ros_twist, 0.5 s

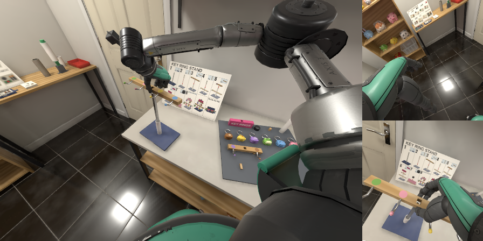R 543 -125 1113, 28 13 -95, 48 -88 1, 20, tips 16 30 124, 24 65 125, 6 65 125, -10 43 56, -22 42 51. L 253 463 1276, 11 -17 -98, -82 -57 1, 96, tips 15 12 123, 21 -106 124, 4 -106 125, -13 -107 122, -28 -104 102. Base. Head -25 43. Camera 99 -35 1378, 63 -31 -72, -42 -91 2

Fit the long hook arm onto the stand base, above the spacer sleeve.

right_twist: {linear: {x: -0.001, y: 0.000, z: -0.033}, angular: {x: 0.00, y: 0.00, z: 0.00}}
right_gripper: {position: 0.006}
right_thumb: {thumb_x: 0.000, thumb_y: 0.000, thumb_z: 0.000}
right_index: {index_x: 0.000, index_y: 0.000, index_z: 0.000}
right_middle: {middle_x: 0.000, middle_y: 0.000, middle_z: 0.000}
right_ring: {ring_x: 0.000, ring_y: 0.000, ring_z: 0.000}
right_little: {little_x: 0.000, little_y: 0.000, little_z: 0.000}
left_twist: {linear: {x: 0.000, y: 0.000, z: 0.000}, angular: {x: 0.00, y: 0.00, z: 0.00}}
left_gripper: {position: 0.096}
left_thumb: {thumb_x: 0.000, thumb_y: 0.000, thumb_z: 0.000}
left_index: {index_x: 0.000, index_y: 0.000, index_z: 0.000}
left_middle: {middle_x: 0.000, middle_y: 0.000, middle_z: 0.000}
left_ring: {ring_x: 0.000, ring_y: 0.000, ring_z: 0.000}
left_little: {little_x: 0.000, little_y: 0.000, little_z: 0.000}
cmd_vel: {linear: {x: 0.000, y: 0.000}, angular: {z: 0.000}}
head: {pan: 0.00, tilt: 0.00}
